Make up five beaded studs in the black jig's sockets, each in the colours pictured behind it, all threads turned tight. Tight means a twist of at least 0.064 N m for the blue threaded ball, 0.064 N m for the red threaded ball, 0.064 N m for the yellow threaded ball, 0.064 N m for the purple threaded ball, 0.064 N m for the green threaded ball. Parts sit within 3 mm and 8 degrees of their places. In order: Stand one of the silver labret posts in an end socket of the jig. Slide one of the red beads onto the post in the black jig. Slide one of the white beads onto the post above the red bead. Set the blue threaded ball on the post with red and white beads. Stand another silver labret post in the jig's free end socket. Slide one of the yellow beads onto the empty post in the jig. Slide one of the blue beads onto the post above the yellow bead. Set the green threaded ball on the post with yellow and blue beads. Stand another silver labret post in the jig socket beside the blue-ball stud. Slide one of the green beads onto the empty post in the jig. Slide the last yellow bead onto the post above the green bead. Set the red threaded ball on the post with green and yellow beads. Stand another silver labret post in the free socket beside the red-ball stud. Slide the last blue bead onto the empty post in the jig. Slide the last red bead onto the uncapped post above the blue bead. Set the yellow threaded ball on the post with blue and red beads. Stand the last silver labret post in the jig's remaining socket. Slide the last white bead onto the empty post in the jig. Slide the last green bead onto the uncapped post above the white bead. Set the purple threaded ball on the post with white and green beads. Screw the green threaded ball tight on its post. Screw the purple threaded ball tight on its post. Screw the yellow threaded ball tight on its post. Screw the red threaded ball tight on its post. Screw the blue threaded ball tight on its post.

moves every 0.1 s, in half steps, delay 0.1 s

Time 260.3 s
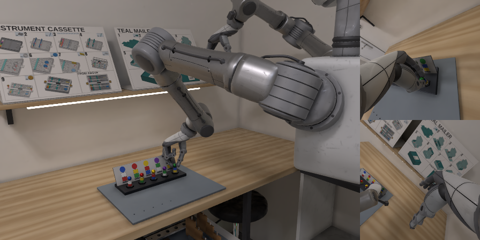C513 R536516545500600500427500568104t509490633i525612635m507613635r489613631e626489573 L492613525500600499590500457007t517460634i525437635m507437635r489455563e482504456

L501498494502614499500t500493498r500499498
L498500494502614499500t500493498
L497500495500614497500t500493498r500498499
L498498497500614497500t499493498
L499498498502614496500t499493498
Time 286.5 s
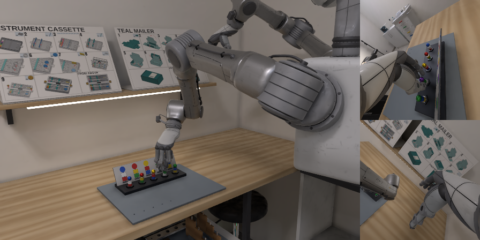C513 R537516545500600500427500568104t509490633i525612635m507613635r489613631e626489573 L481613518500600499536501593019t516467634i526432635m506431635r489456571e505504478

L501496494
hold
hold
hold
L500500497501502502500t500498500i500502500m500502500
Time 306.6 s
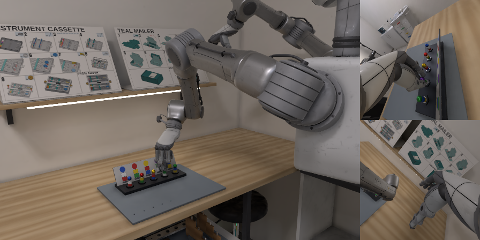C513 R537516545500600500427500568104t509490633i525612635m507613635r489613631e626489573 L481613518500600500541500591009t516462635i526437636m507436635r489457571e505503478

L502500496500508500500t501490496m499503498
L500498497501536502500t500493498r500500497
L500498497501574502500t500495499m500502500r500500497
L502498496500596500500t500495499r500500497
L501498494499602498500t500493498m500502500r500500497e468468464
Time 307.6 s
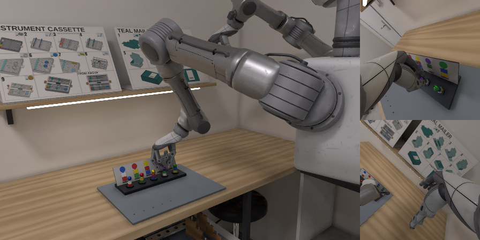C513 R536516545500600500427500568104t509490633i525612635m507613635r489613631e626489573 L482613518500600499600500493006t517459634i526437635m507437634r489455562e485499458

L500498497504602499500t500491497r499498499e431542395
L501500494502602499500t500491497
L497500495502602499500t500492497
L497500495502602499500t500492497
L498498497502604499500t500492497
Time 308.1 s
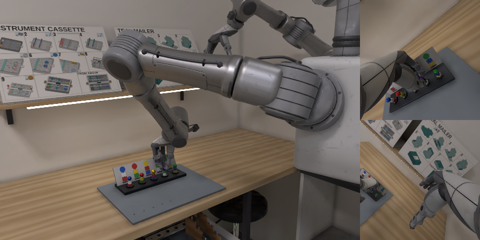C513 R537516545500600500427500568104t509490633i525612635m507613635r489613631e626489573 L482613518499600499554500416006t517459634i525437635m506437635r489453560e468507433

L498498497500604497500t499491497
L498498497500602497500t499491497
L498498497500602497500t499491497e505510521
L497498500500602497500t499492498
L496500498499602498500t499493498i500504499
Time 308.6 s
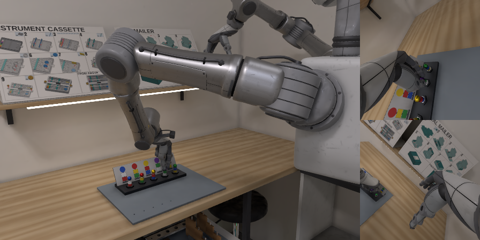C513 R537516545500600500427500568104t509490633i525612635m507613635r489613631e626489573 L482613518499600500463500407005t517459633i525439635m506437635r488453560e467506428

L497500500500600497500t498494498e510558552
L499502498499570498500t498494498
L498502497t498495499i500502500m500501500r500501501e503534518
Lt498495498i499503499m500502499e500520507
L500502497500500500500t498493498i499504499
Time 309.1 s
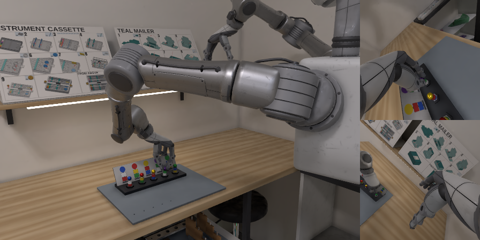C513 R537516545500600500427500568104t509490633i525612635m507613635r489613631e626489573 L481613517500600500413500451004t517458633i526439635m506437635r489454561e468515437

L500498497t498494498r500499499
Lt498494498
Lt497494498
Lt497494498
Lt497495498
L502500499500498500500t499497499i500502499m500501499
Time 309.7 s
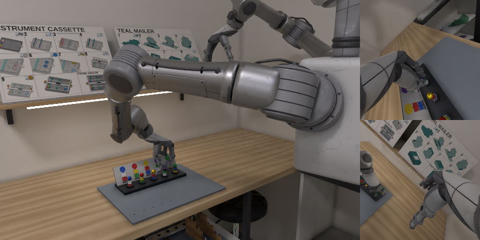C513 R537516545500600500427500568104t509490633i525612635m507613635r489613631e626489573 L481613517500600500413500451003t517458633i526439635m506437635r488453560e468515437

L502502499500494500500t500501500i500499500m500499500
L500504497500484500500
L500504497500472500500i500499500
L500504497500450500500t500501500i500499500m500498500
L500504497501424502500t500502500i500498500m500497500
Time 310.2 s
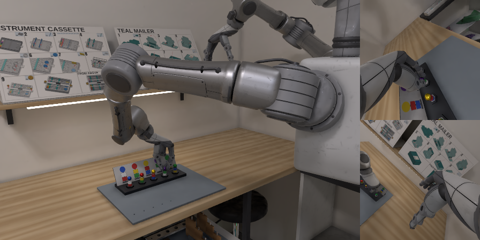C513 R537516545500600500427500568104t509490633i525612635m507613635r489613631e626489573 L481613517500600500421500438006t517459633i526438635m506436634r488453560e467515435

L500502497501408502500t499506500i500493500m500494500r500501501
L502500499500404500500t499507500i500492500m500493501r500502505
L503498498500402500500m501495501r501503507
L504498499501402502500i500498501m501499501r501503507
L503498500501402502500i500501500m501502500r500501506e513484530
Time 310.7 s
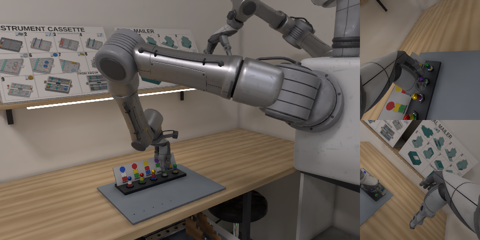C513 R536516545500600500427500568104t509490633i525612635m507613635r489613631e626489573 L481614517501600499494499400022t516467634i526430635m507428635r489456566e467506427

L503498500501404502500t500500501r500500504e504512524
L500498497500404503500e499538523
L501500494498402504500
L502500496497402502500r500500501
L504498499500404503500e533512579
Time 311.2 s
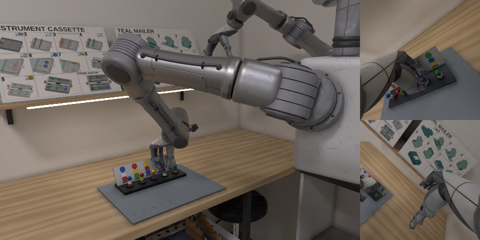C513 R536516545500600500427500568104t509490633i525612635m507613635r489613631e626489573 L481614517501600500573499432020t516467635i526431635m507431635r489456571e468509434

L504498499500428503500
L503498500498466504500
hold
L500498497
L500498497500500500500t500499500
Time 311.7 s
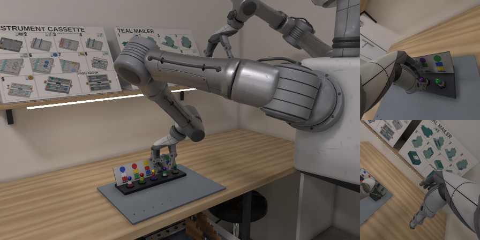C513 R537516545500600500427500568104t509490633i525612635m507613635r489613631e626489573 L482614518500600500594500467020t516468635i526431635m507431635r489456571e473510445

Lt501495500i500503500m500504500
L502498499500502500500t501494500i500504500m500505500
L502498499501504502500t501494500i500504500m500505500
L500498497501504502500t501495500i500504500m500505500
L500498497500504500500t500499500i500504500m500505500
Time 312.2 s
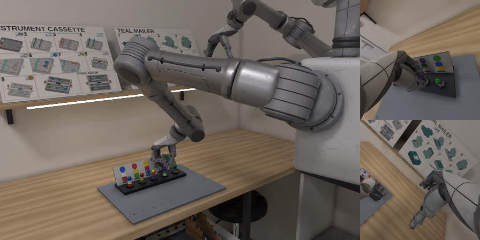C513 R537516545500600500427500568104t509490633i525612635m507613635r489613631e626489573 L482614518500600500594500466011t516462635i526435635m507435635r489456571e473510445

L500498497500506500500t500498499i500501500m500501499
Lt501489496i499503499m499504498r500500498
L500500497502504499500t502480493i498506497m499506496r500500497
L500498497502504499500t502477491i498509496m499510495r500500497
L500498497500506500500t502479492i498510496m499511495r500500497
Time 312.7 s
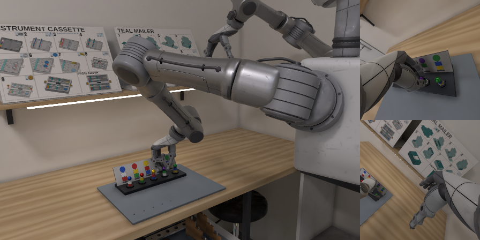C513 R537516545500600500427500568104t509490633i525612635m507613635r489613631e626489573 L482614518500600500592500462006t517459634i526437635m507437635r489456569e472510444

L500498497500520500500t502480492r500500497
L500500497500542500500t501480492r500500497e487494470
L500500497500556500500t501480492r500500497
L499498496500560500500t501480492r500499497
L499498496502558499500t501480492r500499497
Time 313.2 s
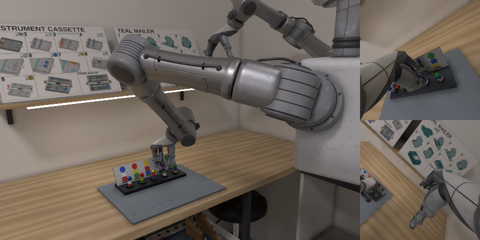C513 R537516545500600500427500568104t509490633i525612635m507613635r489613631e626489573 L482614518499600500576500435005t517458634i526437635m505438635r489456565e470509438

L500498497502554499500t501481492i498511496r500499497e486500463
L500498497500548500500t500481493m501509496
L500498497500542500500t500482493r500499498
L502498499502530499500t500482493
Lt500482493r500498499
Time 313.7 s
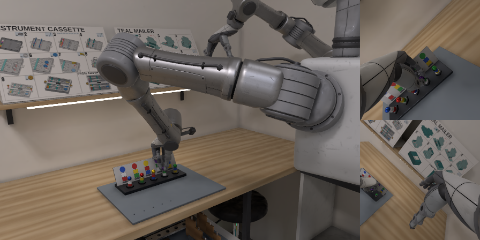C513 R537516545500600500427500568104t509490633i525612635m507613635r489613631e626489573 L481614517499600500541500409004t517457633i526436635m506438635r489455561e466509429

Lt500482493
Lt500482493
Lt499482493m500508496
Lt499482493
Lt499487495i498508497m500506497
Lt500496499i499502499m500502499
Lt500501500i500499500m500499500
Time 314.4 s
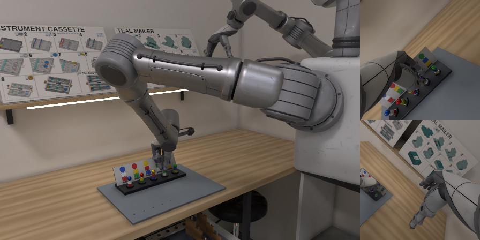C513 R537516545500600500427500568104t509490633i525612635m507613635r489613631e626489573 L481614517500600501538501408004t517457633i526436635m506438634r489453560e466509427

hold
Lt500501500m500499500
Li500499500m500498500
Lt500503500i500497500m500495501
Lt499504499i500496499m501494500
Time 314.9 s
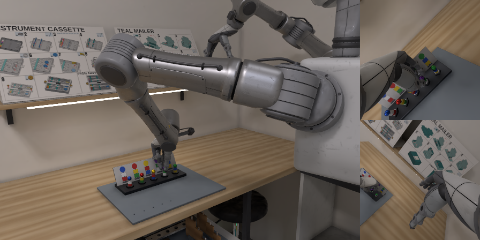C513 R537516545500600500427500568104t509490633i525612635m507613635r489613631e626489573 L482614517500600500538501408008t517460634i527434635m505437634r489453560e466509427

Lm501495500
Lt499504500i499499500m501498500r500502504
Lt499503501i499501501r500501505
Lt499503501r500501506
Lr500501506
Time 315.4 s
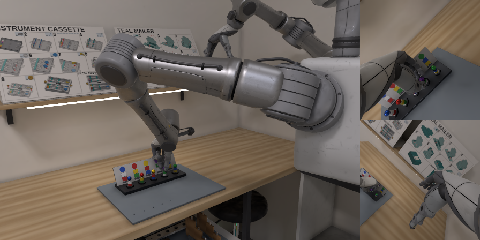C513 R537516545500600500427500568104t509490633i525612635m507613635r489613631e626489573 L482614517500600501538501407018t516465634i526431635m507431635r489455563e466509427

Lr500501505
L500496497500496500500r500502504
L500486497500478500500
L502478499500458500500e513482530
L502476499500440500500r500500501e519480545
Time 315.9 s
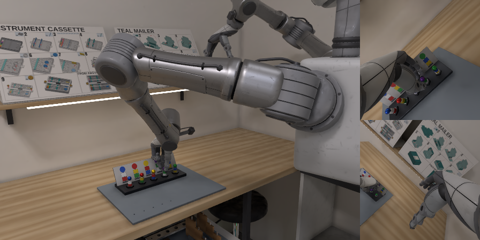C513 R536516545500600500427500568104t509490633i525612635m507613635r489613631e626489573 L481613517500600500544500410019t516467634i526432636m507431635r489456571e466509428

L500478497498428501500e521484551
L497480495498424501500e526486555
L493482493498422501500e527490557
L490484492498422501500e528490554
L489486491498422501500e527496552
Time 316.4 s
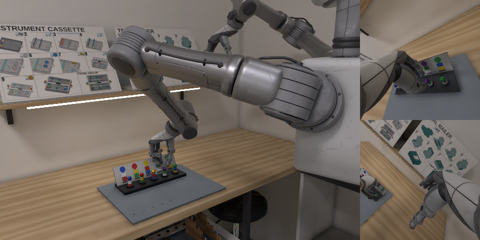C513 R537516545500600500427500568104t509490633i525612635m507613635r489613631e626489573 L480608517501600500589500454019t516467634i526432636m507431635r489456571e472504439

L489490488498422501500e526504550
L486492488498424501500e523510547
L486496488498424501500e521512541
L485498489498422501500e520520539
L485498489498422501500e518522536
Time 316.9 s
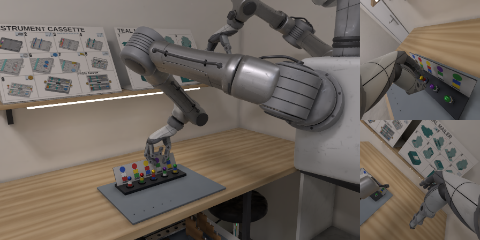C513 R537516545500600500427500568104t509490633i525612635m507613635r489613631e626489573 L477606514501600501598499522019t516467634i526432636m507431635r489456571e477504450

L486500488498426501500e515526531
L489500488498440501500e512522524
L491500491500454500500
L493500493500460500500e515506521
L494504492499460498500e557458557
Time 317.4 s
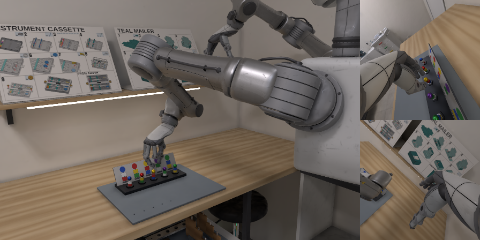C513 R537516546500600500427500568104t509490633i525612635m507613635r489613631e626489573 L473606512500600500568500573019t516467634i526432636m507431635r489456571e480509456

L493506490498452501500e592438582
L492502496500450503500e585462572
L496500498501470502500e546492541
L496498498
hold
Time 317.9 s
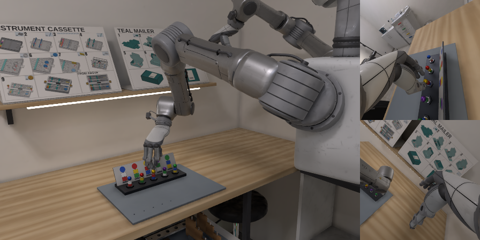C513 R537516546500600500427500568104t509490633i525612635m507613635r489613631e626489573 L472608511500600500537500593019t516467634i526432636m507431635r489456571e496499470

hold
hold
L503508498
L503518498
L500522497
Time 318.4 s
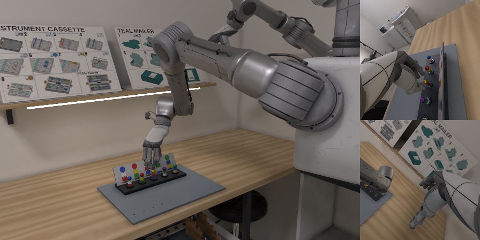C513 R537516545500600500427500568104t509490633i525612635m507613635r489613631e626489573 L471608511500600500537500593019t516467634i526432636m507431635r489456571e496499470

L500518497
L500512497500500500500
L500506497
hold
hold
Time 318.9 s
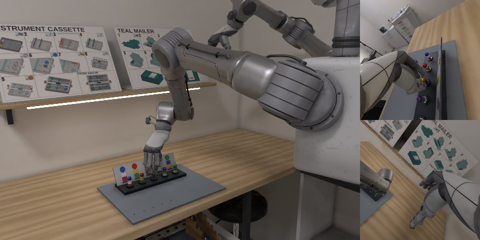C513 R537516545500600500427500568104t509490633i525612635m507613635r489613631e626489573 L471613511500600500537500593019t516467634i526432636m507431635r489456571e496503471

hold
hold
hold
L499498496
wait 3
L500500497500502500500t500497500i500504500m500503500
L499500498500504500500t501496500i500505500m500504500e506508508
L500498497500504500500i500506500m500504500
L500498497500504500500t501496500i500505500m500504500
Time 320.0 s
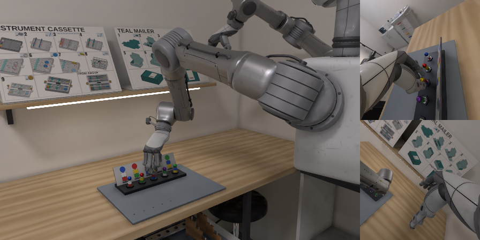C513 R537516546500600500427500568104t509490633i525612635m507613635r489613631e626489573 L471613511500600500538500592013t516464634i526435636m507434635r489456571e497503472

L500498497500506500500t501496500m500504500
L500500497500506500500t500498499i500502499m500501500
L500500497500504500500t500494498i499503499m500502499r500500497
L502500496502512499500t501491497i499504498m500503498
L500498497502550499500t501491497r500500497
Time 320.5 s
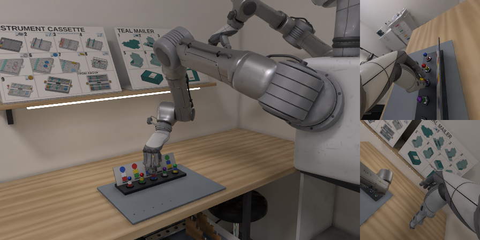C513 R537516545500600500427500568104t509490633i525612635m507613635r489613631e626489573 L471613511500600499542501591009t516462634i526439635m507437635r489456571e497502472

L499498496500588500500t501491497i499505498r500500497
L500498493500608500500t500491498m500503499r500500497e463472455
L503500493500612500500t500492498r500500497e417504416
L502502496502614499500t500492498r500499497e388536386
L502500496503614498500t500492498r500499497e384560366
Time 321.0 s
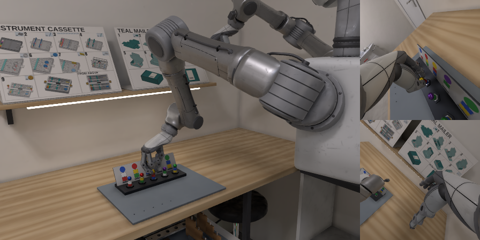C513 R537516546500600500427500568104t509490633i525612635m507613635r489613631e626489573 L471613510500600498593501538007t517461634i526439635m507437635r489456566e489496462

L499500496503612498500t500492498r500499497e401562362
L499498496503612498500t500492497m500504498r500499497
L502498496503614498500t500491497i499504499e446538381
L500498497503614498500t500491497r500499498
L497500495503614498500t500492498r500499499e475512415
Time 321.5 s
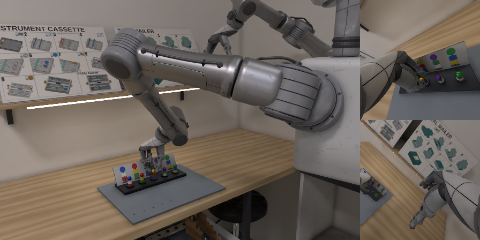C513 R537516545500600500427500568104t509490633i525612635m507613635r489613631e626489573 L472613510500600498573499431007t517461634i526439635m507437634r489455561e465508424

L497500495503614498500t500492498
L497498495503614498500t500492498
L498498497503612498500t500491497
L499498498502612499500t500492497e508502539
L499498498502614499500t500492497
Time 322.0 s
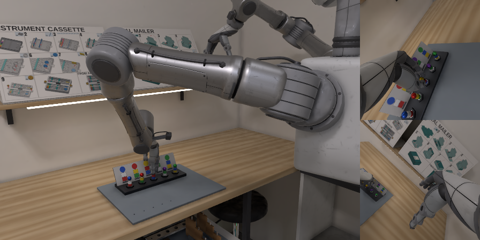C513 R536516545500600500427500568104t509490633i525612635m507613635r489613631e626489573 L472613510500600500478500402007t517461634i526439635m507437634r489454560e465506421

L498498497499614498500t500492498e506550557
L497498500499606498500t500492498e505572555
L497498495499566498500t500492498
L498498497499524498500t500492497
Lt500492497
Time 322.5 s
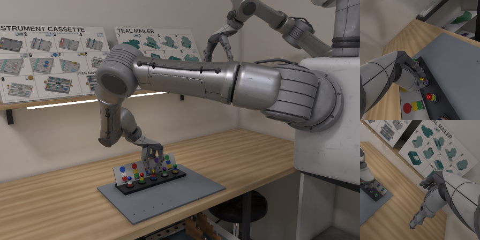C513 R536516546500600500427500568104t509490633i525612635m507613635r489613631e626489573 L471613510500600500414500448007t517461634i526439635m507437634r489454560e466515430

Lt500492497
Lt500492498
Lt500492498
Lt500492498
L503498500t500492497
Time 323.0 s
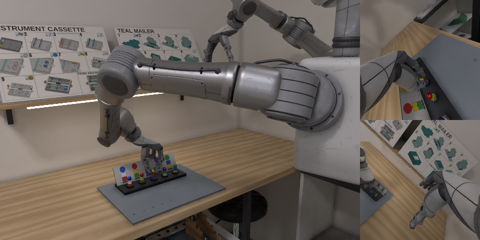C513 R537516545500600500427500568104t509490633i525612635m507613635r489613631e626489573 L471613510500600500414500450007t517461634i526439635m507437634r489454560e466516431

Lt500492497
Lt499492497
Lt499492498
Lt499492498
L502498499500498500500t500496499i500502499m500502499
L502498499500494500500t500500499i500499500m500500501
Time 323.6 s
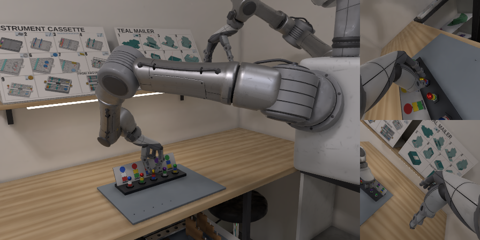C513 R537516545500600500427500568104t509490633i525612635m507613635r489613631e626489573 L471613510500600500414500449007t517461634i526439635m507437634r489454560e466516431

L502498499500486500500m500499500
L502498499500474500500t500501500
L502498499500450500500i500499500m500499499
L503498498501420502500t500501500i500498500m500498500
L503498498501398502500t500503500i500496500m500496500
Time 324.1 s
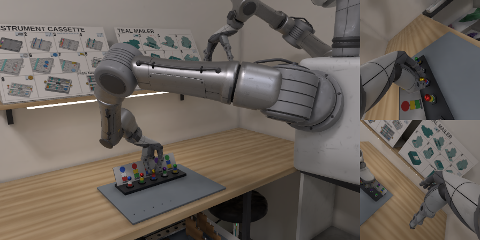C513 R537516545500600500427500568104t509490633i525612635m507613635r489613631e626489573 L471613510501600499427500432010t516463634i526438635m507436635r489454560e465514426

L503498498500390500500m500497500
L503498498500390500500i500496500r500501503
L503496500501390502500r500501506
L503496500501390502500m500500501r500501506e512486535
L503498500500390503500t500501501r500501506e501518526
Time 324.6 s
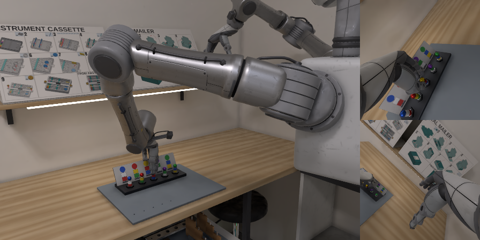C513 R537516545500600500427500568104t509490633i525612635m507613635r489613631e626489573 L471613511501600500515500401017t516466634i526432635m507432634r489455563e465504421

L503500498498390504500m500500501r500501505e497550534
L503502493497390502500r500501504
L502502496498390501500
L504500499497390502500e532518595
L506500501497390502500
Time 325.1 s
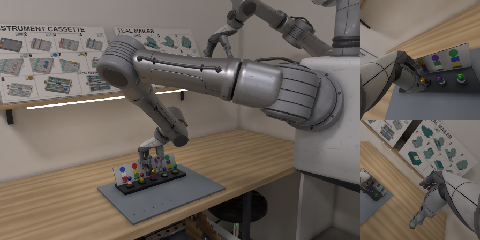C513 R536516545500600500427500568104t509490633i525612635m507613635r489613631e626489573 L471613510502600501592499460019t516467635i526432635m507432636r489456570e467511431

L504498502497390502500r500500501e539518587
L503500500497388502500
L502496499497390502500e539528573
L503498498498408501500e534520559
L504498499498442501500
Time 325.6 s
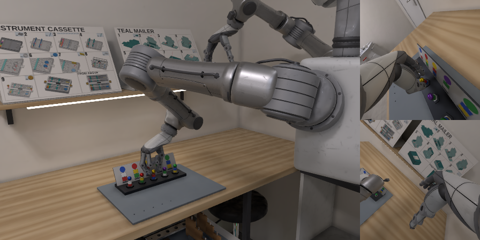C513 R537516546500600500427500568104t509490633i525612635m507613635r489613631e626489573 L471613511500600500577500563019t516467635i526432635m507432636r489456572e477516454

L504498499500466500500
L513508498498476497500e544466549
L503502498499476498500e592408587
L493488500500474503500e581428570
L494486502500474503500e542480536
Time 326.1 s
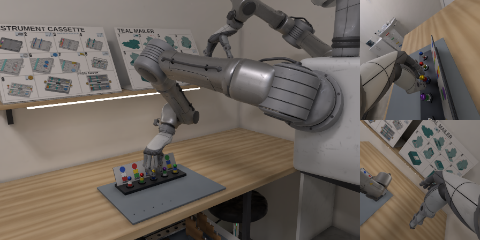C513 R536516545500600500427500568104t509490633i525612635m507613635r489613631e626489573 L472615510501600499556500583019t516467635i526432635m507432636r489456572e487508464

L498498497500476500500e523504523
L497500495500476500500e527504525
L498498497500484500500
L502496499500494500500
hold
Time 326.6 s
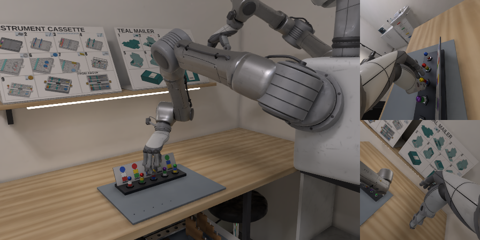C513 R536516545500600500427500568104t509490633i525612635m507613635r489613631e626489573 L471613511500600500537500593019t516467635i526432635m507432636r489456572e496504471

hold
hold
hold
hold
L499498496e506502505
Le506502505
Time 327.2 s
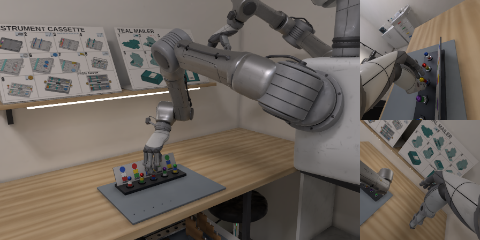C513 R537516546500600500427500568104t509490633i525612635m507613635r489613631e626489573 L471613511500600500537500593019t516467635i526432635m507432636r489456572e495504471

hold
L502500496
hold
Lt501496500i500503500m500503500
Lt501494500i500505500m500506500
